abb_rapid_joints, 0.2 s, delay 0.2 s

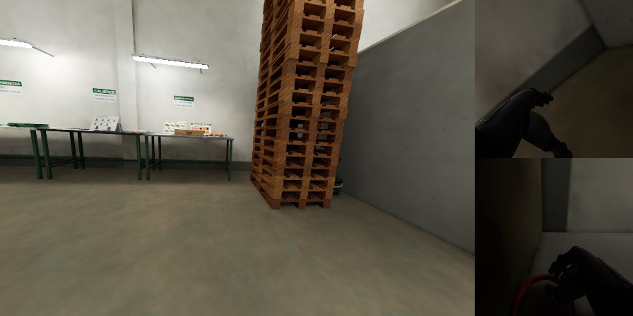R joints 27 7 -25 45 -81 -36 56, 699 -302 69, 46 -73 -51, 88 32 34, 20, tips 15 28 124, 21 62 126, 4 65 125, -12 63 122, -28 67 109. L joints 41 4 -24 45 -5 -22 26, 777 148 135, 44 -3 -90, -89 7 -44, 96, tips 15 12 123, 21 -106 124, 4 -106 125, -13 -107 122, -28 -104 102. Torso joints 55. Base. Camera -2328 1939 939, 97 -17 -17, -16 -99 6
T_ROB_R: MoveAbsJ [27.5,7.4,-24.7,45.3,-80.7,-35.5,55.8], vmax, fine, tool0;
T_ROB_R: g_MoveTo 20.1;
T_ROB_R: Set_thumb [15.0,28.4,124.4];
T_ROB_R: Set_index [20.9,62.4,125.8];
T_ROB_R: Set_middle [3.8,64.7,125.2];
T_ROB_R: Set_ring [-12.4,62.8,121.8];
T_ROB_R: Set_little [-27.6,66.9,109.3];
T_ROB_L: MoveAbsJ [41.1,4.3,-24.0,45.3,-4.8,-21.8,26.2], vmax, fine, tool0;
T_ROB_L: g_MoveTo 96.0;
T_ROB_L: Set_thumb [15.0,12.0,123.1];
T_ROB_L: Set_index [21.1,-105.7,124.2];
T_ROB_L: Set_middle [4.0,-106.2,125.3];
T_ROB_L: Set_ring [-12.5,-106.9,121.6];
T_ROB_L: Set_little [-28.1,-104.4,102.2];
Set_torso [55.3];
Set_base [0.0,0.0,0.0];

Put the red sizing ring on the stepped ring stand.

T_ROB_R: g_MoveTo 5.2;
T_ROB_R: Set_thumb [15.0,35.6,124.5];
T_ROB_R: Set_index [20.9,51.5,125.0];
T_ROB_R: Set_middle [3.8,56.9,125.2];
T_ROB_R: Set_ring [-12.4,54.1,121.8];
T_ROB_R: Set_little [-27.6,59.0,109.3];
